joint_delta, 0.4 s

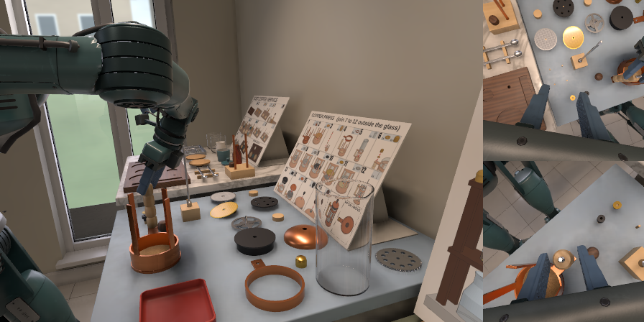R joints 87 12 -102 90 -62 69 -81, 341 60 146, -45 26 -86, 49 87 0, 38. L joints 126 86 -107 134 -83 78 20, 367 284 310, 36 -21 -91, -50 -87 0, 38. Torso joints 438. Base. Camera 367 -678 367, 26 93 -24, 96 -29 -6

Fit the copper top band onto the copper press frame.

R592566498566497493693492 L500498500499500500501500 B500500500
